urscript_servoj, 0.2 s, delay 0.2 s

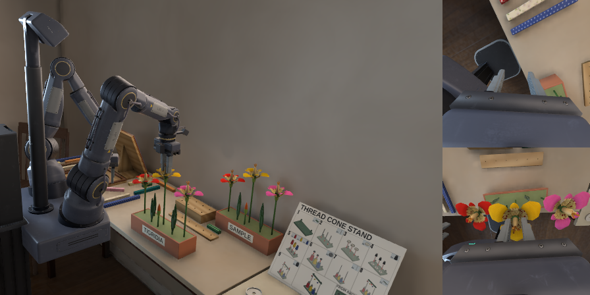R joints -18 11 -6 107 -20 67 17, 398 -200 323, 1 0 -100, 5 -100 0, 22. L joints -37 24 -17 133 -22 34 100, 302 119 182, 0 0 -100, 86 -50 -1, 50. Torso joints 577. Base. Camera -552 -1445 925, 68 67 -30, 72 -69 8
servoj([-0.3057, 0.1972, -0.1130, 1.8600, -0.3537, 1.1692, 0.2955]) # right
rq_move(204) # right
servoj([-0.6399, 0.4193, -0.2899, 2.3159, -0.3860, 0.5899, 1.7515]) # left
rq_move(139) # left
set_torso([0.577])
set_base([0.000, 0.000, 0.0000])

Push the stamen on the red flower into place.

servoj([-0.3118, 0.1868, -0.1093, 1.8445, -0.3526, 1.1973, 0.2955]) # right
rq_move(205) # right
set_base([0.000, 0.000, -0.0001])
